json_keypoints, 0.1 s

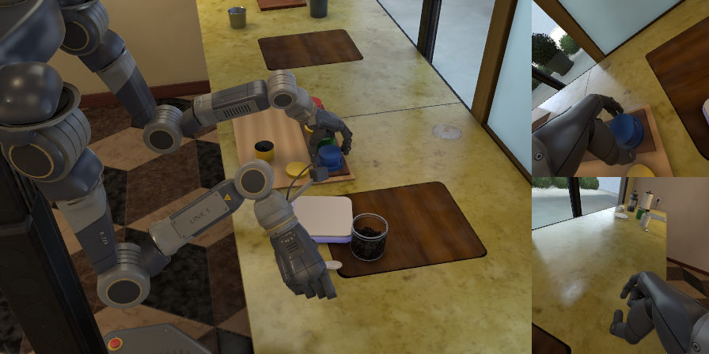R 501 -298 99, 41 5 -91, 9 -100 -1, 12, tips 17 28 106, 18 66 108, 6 43 75, -10 40 66, -21 39 59. L 610 148 50, 1 -1 -100, -97 -25 -1, 70, tips 15 -4 124, 24 -89 126, 6 -89 125, -10 -41 59, -22 -41 54. Base. Camera 332 -929 887, 8 77 -63, 99 -14 -5
{"right": {"points": [451.2, -303.7, 208.0, 499.2, -282.1, 98.9, 502.1, -313.8, 98.6], "thumb": [17.0, 27.9, 106.1], "index": [17.9, 66.0, 108.3], "middle": [6.3, 43.5, 74.6], "ring": [-9.5, 40.3, 65.9], "little": [-21.3, 39.0, 59.4]}, "left": {"points": [608.5, 149.3, 170.1, 566.4, 136.6, 49.7, 653.6, 159.4, 50.5], "thumb": [14.6, -4.2, 124.3], "index": [24.2, -89.4, 125.6], "middle": [6.4, -89.2, 125.5], "ring": [-10.0, -40.6, 59.3], "little": [-22.2, -41.1, 53.6]}, "base": [0.0, 0.0, 0.000]}

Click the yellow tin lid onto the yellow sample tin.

{"right": {"points": [451.6, -303.7, 207.6, 499.5, -282.1, 98.6, 502.5, -313.9, 98.2], "thumb": [17.4, 27.7, 106.2], "index": [18.1, 65.4, 108.2], "middle": [6.4, 43.0, 74.9], "ring": [-9.6, 40.5, 65.9], "little": [-20.7, 39.0, 59.0]}, "left": {"points": [609.0, 149.3, 170.2, 566.1, 136.4, 49.7, 654.8, 159.6, 50.6], "thumb": [14.7, -4.0, 124.3], "index": [24.2, -89.2, 125.6], "middle": [6.3, -89.1, 125.4], "ring": [-10.0, -41.6, 63.3], "little": [-21.2, -39.1, 57.3]}}
